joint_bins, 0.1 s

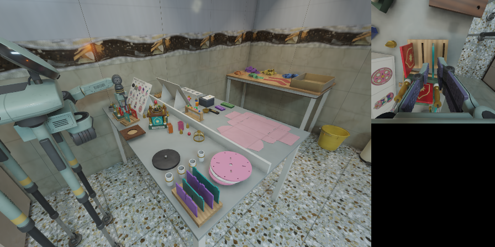R joints -99 106 74 107 70 100 68, 554 307 131, 0 0 -100, -98 -18 0, 18. Torso joints 574. Base. Camera 265 -942 663, 51 70 -51, 79 -61 -4

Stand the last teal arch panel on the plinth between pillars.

127 125 131 131 131 125 127 38 128 128 128 128
